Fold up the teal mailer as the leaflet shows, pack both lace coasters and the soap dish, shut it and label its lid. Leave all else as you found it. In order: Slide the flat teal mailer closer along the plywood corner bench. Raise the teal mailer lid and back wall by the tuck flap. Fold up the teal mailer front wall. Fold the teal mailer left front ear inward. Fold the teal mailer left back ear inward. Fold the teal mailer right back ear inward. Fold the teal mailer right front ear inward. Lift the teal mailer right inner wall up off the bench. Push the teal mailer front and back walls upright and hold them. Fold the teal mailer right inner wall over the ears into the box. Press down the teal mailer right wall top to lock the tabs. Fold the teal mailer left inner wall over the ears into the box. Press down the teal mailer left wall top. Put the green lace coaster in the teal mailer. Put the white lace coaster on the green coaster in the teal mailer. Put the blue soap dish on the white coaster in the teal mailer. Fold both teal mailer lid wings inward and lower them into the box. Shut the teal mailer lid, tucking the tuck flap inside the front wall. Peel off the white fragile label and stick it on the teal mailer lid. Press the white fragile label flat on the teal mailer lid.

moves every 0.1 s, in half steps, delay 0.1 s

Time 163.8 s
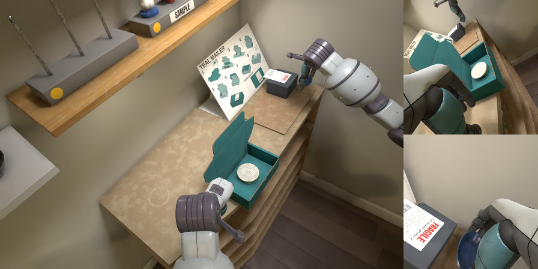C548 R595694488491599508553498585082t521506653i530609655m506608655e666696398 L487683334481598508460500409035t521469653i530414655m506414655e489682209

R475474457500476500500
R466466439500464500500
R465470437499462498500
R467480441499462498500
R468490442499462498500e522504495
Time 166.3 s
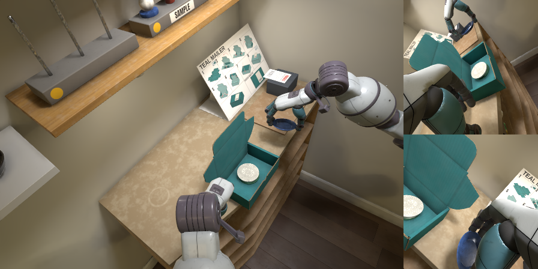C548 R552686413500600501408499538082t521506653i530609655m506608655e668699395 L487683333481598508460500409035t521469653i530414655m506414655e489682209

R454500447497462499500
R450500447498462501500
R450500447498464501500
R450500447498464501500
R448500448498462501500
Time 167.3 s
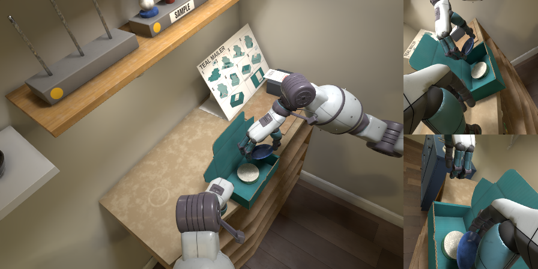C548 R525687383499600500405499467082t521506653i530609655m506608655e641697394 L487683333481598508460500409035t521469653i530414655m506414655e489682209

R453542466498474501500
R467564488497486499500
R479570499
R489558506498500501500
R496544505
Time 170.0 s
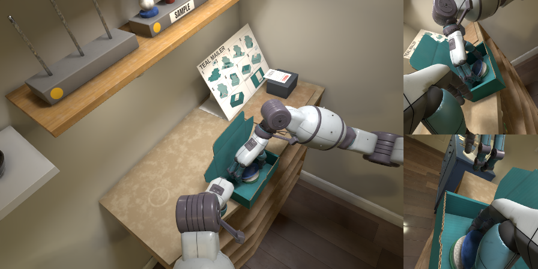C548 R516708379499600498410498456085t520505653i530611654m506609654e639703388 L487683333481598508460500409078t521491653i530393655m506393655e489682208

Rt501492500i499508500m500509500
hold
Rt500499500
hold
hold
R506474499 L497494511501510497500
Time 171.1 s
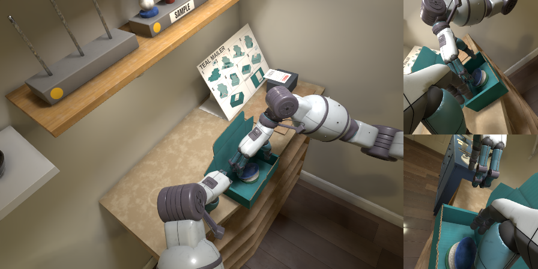C548 R521691380498600499410497456104t521496653i530621654m506620654e640697393 L484679341489598515438505422079t521492653i530392655m506392655e487681221

R569462568507504510500 L489482535503532494500
R571470571509504509500 L489484535503534494500
R563474569507496510500 L487484536503534494500
R552474565505484509500 L485484535503534494500
R533478555504474507500 L485484535503534494500
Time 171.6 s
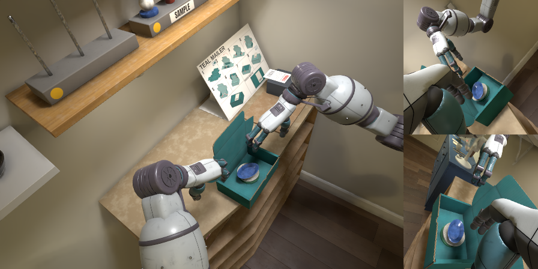C548 R538681398488599506411492455104t521496653i530621654m506620654e658694400 L481675351501598521417513446079t521492653i530392655m506392655e485677239

R517484541501468506500 L487486536503532494500
R504486529499464503500 L491490525502522495500
R497488524498464501500
R494490519498464501500 L500498500
R495490516498464501500 L501500497501500502500
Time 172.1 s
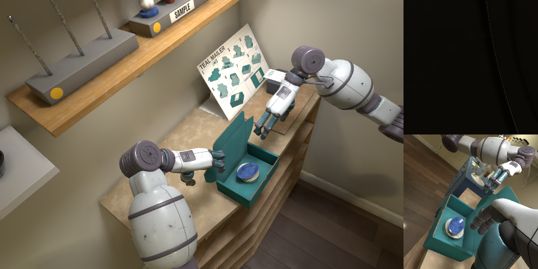C548 R541677408481598501430488430104t521496653i530621654m506620654e654688403 L479672357510597522408518465079t521492653i530392655m506392655e485674249

R494488519498464501500
R495490521498464501500
R494492519499464503500e474458520
R492492520499466503500e485446528
R492490520498466501500e481442528
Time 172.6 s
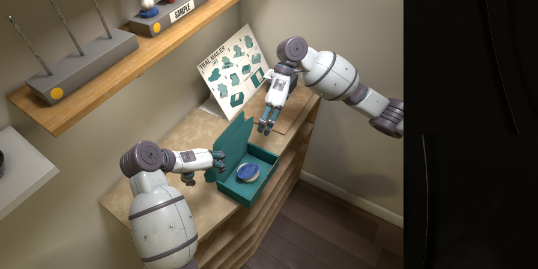C548 R539674413479598493459485410104t521496653i530621654m506620654e646678408 L479672357510597523408517465079t521492653i530392655m506392655e485674249

R489490517496464502500e469442523
R464492514498470501500e454436520
R436494511500478500500e439430516
R443498507500488500500e450448508
R474498502e479478502
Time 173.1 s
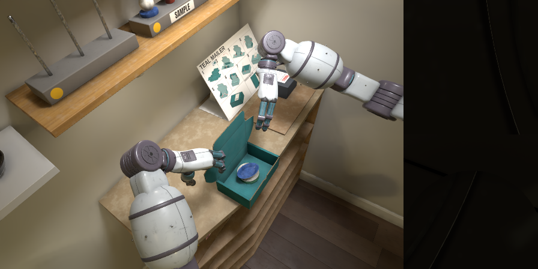C548 R529672416481597486485483403104t521496653i530621654m506620654e634661413 L479672357510597523408517465079t521492653i530392655m506392655e485674249

Re501496502
hold
hold
hold
hold
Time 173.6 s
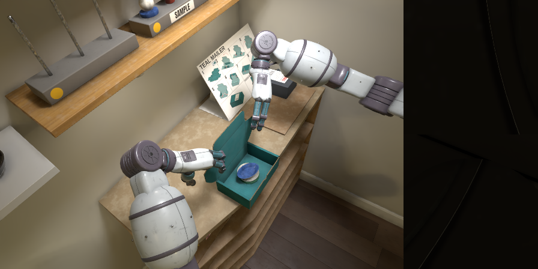C548 R528672417480597486485483403104t521496653i530621654m506620654e634661413 L480672357510597523408517465079t521492653i530392655m506392655e485674249

R496502502 L497500499
hold
hold
hold
R485500485500498500500t500502500i500498500m500499500e495490503 L513504516
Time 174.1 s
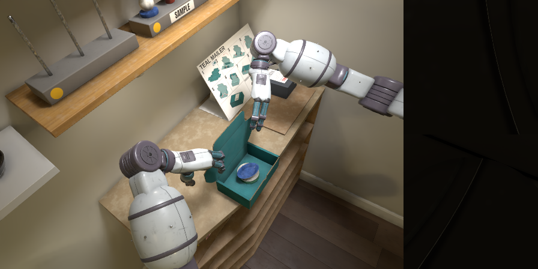C548 R528672417480597486485483403104t521496653i530621654m506620654e634661413 L479672357510597523408517465079t521492653i530392655m506392655e485674249

R473500469t500505500i500494500m500495500e490482503 L527506534500498500500
R470502468t500508500i500491500m500492500e487488500 L529506539
R474502473t500506500m500494500 L525504534
R474504473t500505500i500493500m500495500 L523504531
R475502475t500501500i500498500m500499500 L519500528500500500500
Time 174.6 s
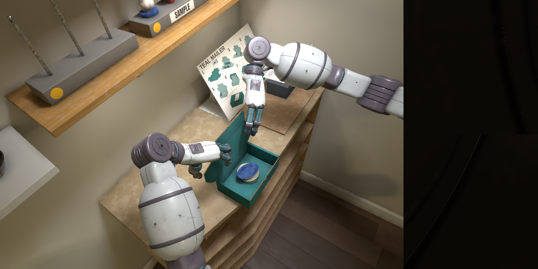C548 R521672409481597486486483403088t521504653i529611654m506613654e630659412 L486673366510597523408517464079t521492653i530392655m506392655e487675256

R485502485t500505500i500496500m500498500 L511502517
Rt500502500i500499500
Ri500498500
Rt500506500i500496500m500497500 L500498500
Rt500501500i500500501
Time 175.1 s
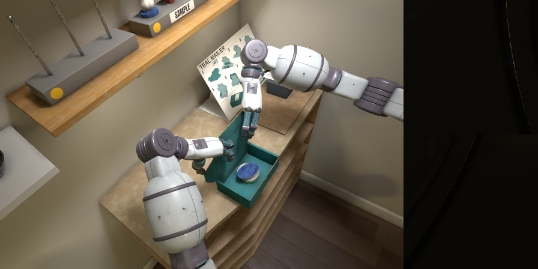C548 R519673407481597486486483403081t521507653i529607654m506610654e629659412 L487673368510597522408517464079t521492653i530392655m506392655e487675258

hold
hold
R502500499 L503500501
hold
hold
hold
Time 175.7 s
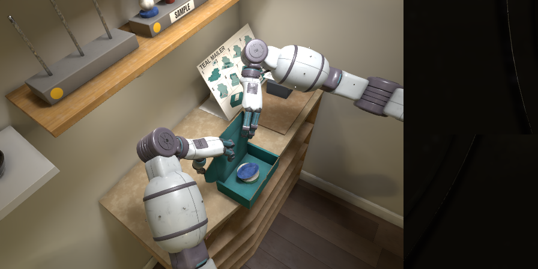C548 R519673407481597486486483403080t521508653i529608655m506608654e629659412 L488673368510597522408517464079t521492653i530392655m506392655e487675258

R501500497501514502500t500504500i500499499m500497500 L502500499500484500500t500496500i500503500m500504500
R504500495501528502500t500505500i500498499m500495500 L504500498501470502500t500494500i500504500m500505500
R510500493502528504500i500497499 L510500493502472504500i500504500m500505500
R513500491503524505500t501505500i500494500m500495500 L511500490505476504500t500496500i500504500m500505500
R512502489504524507500t501505500i500494500m500495500e554514508 L509502491505476504500t501496500i500505500m500505500
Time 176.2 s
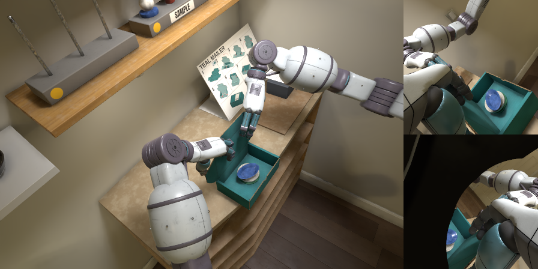C548 R520673406477597492467484407072t520512653i529605654m506603654e638663413 L489673367503597525417516446071t520487653i530396655m506395655e487679251

R510504488505526506500i500494500m500495500 L511502492505476504500i500505500
R509502486505526504500t501504500i500495500m500495500 L512502494504474507500i500505500m500505500
R509502486505524504500t501504500i501495500m500495500 L513504495504474507500t502501500i500505500m499506500
R507502487505524504500t502500500i501495500m500495500 L512502496503474505500i500505500
R504504487503522505500i500495500m499495500 L512504498502476504500i500505500m499506500
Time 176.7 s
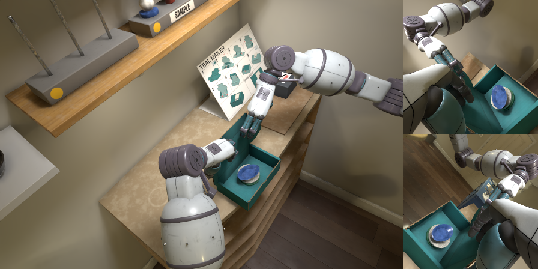C548 R522673403472596503447487416061t519515653i530596654m506597654e650666414 L492674366491596527430514429065t519487653i530404655m507398655e488683242

R502504487505520504500i500496500m499495500 L510504502503478505500i500506500m499506499
R502504490505520504500i500496500m499495500 L508504503503480505500i500506500m499506499
R502504490505518504500i500496500m500495500 L507504501503482505500i500506500m499506499
R500502491505514504500i500496500m500495500 L507502501503484505500i500506500
R500502491504508503500i500496500m500495500 L507502501503490505500i500506500m499505500
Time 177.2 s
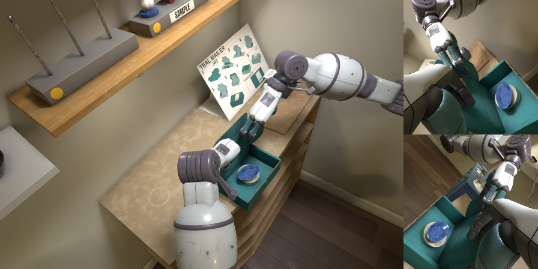C548 R523674401470595512434488425057t519513653i530590654m506591655e657668414 L494674366482595527442512419060t519488653i530413655m506404654e489685238

R502502490504504503500i500496500m500495500 L510502502503496505500i500506500m499505500
R502502490505502504500i500496500m500495500 L508502503501498506500i500506500m500505500
R500502491505500504500i500496500m500495500 L507502501500498504500i500506500m500505500
R499502494504500503500i500496500m500495500 L505502502502498504500i500506500m500505500
R500502496i500496500m500495500 L503502501i500506500m500505500
